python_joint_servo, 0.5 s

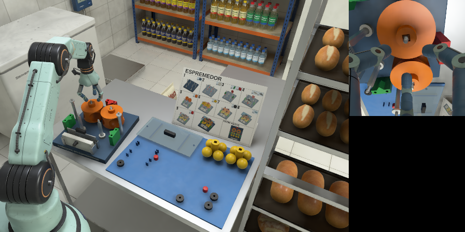R joints -29 43 70 -4 59 60, 529 300 175, 0 1 -100, 87 -49 0, 50, tips 0 -33 147, 29 17 147, -29 16 146. Torso joints 273. Base. Camera -236 -592 1022, 65 37 -66, 50 -87 1
arm.servo_j([-0.503, 0.756, 1.222, -0.070, 1.037, 1.047])
arm.gripper.move(0.050)
arm.move_thumb(0.000, -0.033, 0.147)
arm.move_index(0.029, 0.017, 0.147)
arm.move_middle(-0.029, 0.016, 0.146)
torso.move(0.273)
base.move(0.000, 0.000, 0.000)

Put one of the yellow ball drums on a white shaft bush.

arm.servo_j([-0.324, 0.601, 1.414, -0.044, 0.995, 0.859])
arm.gripper.move(0.051)
arm.move_thumb(0.000, -0.034, 0.147)
arm.move_middle(-0.029, 0.016, 0.147)
